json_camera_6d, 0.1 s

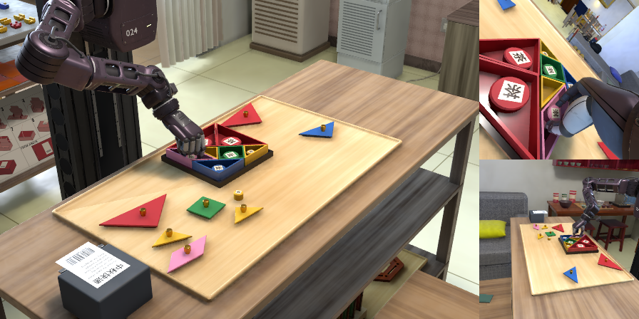R -115 -8 1602, 2 86 50, 87 24 -43, 17, tips 12 18 105, 13 59 106, 5 37 56, -8 34 50, -18 34 46. Base. Camera 838, -1 -86 -51
{"arm": {"position": [-0.115, -0.008, 1.602], "rotation": [0.495, -0.445, 0.746, 0.869, 0.239, -0.434], "gripper": 0.017, "thumb": [0.012, 0.018, 0.105], "index": [0.013, 0.059, 0.106], "middle": [0.005, 0.037, 0.056], "ring": [-0.008, 0.034, 0.050], "little": [-0.018, 0.034, 0.046]}, "base": [0.000, 0.000, 0.000]}

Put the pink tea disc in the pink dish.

{"arm": {"position": [-0.115, -0.008, 1.602], "rotation": [0.495, -0.445, 0.746, 0.869, 0.239, -0.434], "gripper": 0.021, "thumb": [0.013, 0.016, 0.105], "index": [0.013, 0.062, 0.106], "middle": [0.005, 0.038, 0.055], "ring": [-0.008, 0.034, 0.050], "little": [-0.017, 0.034, 0.046]}, "base": [0.000, 0.000, 0.000]}
